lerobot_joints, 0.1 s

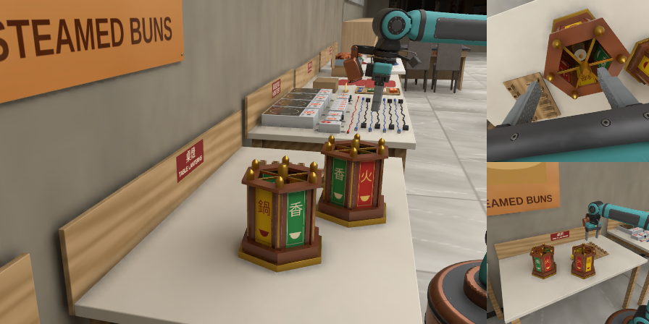R joints -23 -12 98 -2 89 22, 511 178 329, 10 0 -100, -2 100 0, 80. Camera 417 1602 580, 32 -90 -29, -94 -33 0
{"j1.pos": -22.6, "j2.pos": -12.2, "j3.pos": 98.3, "j4.pos": -2.2, "j5.pos": 88.6, "j6.pos": 21.7, "grip.pos": 73}

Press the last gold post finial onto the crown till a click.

{"j1.pos": -22.3, "j2.pos": -8.4, "j3.pos": 93.0, "j4.pos": -0.3, "j5.pos": 94.7, "j6.pos": 21.4, "grip.pos": 73}
